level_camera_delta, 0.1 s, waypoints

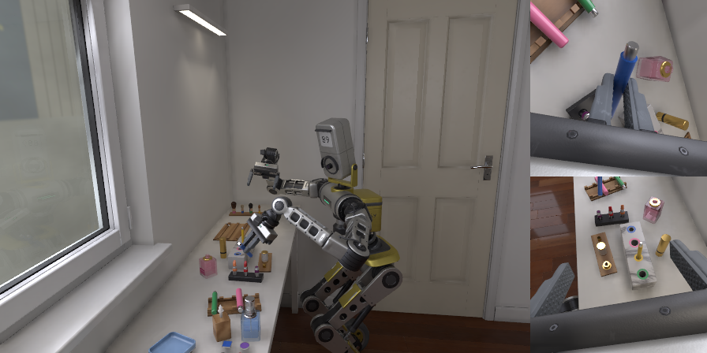R -28 380 1592, -24 57 -79, -97 -14 19, 110. L -87 518 1196, -65 76 4, -52 -48 71, 13. Base. Camera 678, -1 21 98, 100 3 0

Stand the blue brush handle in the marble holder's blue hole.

L492488538479522519487 B499500500
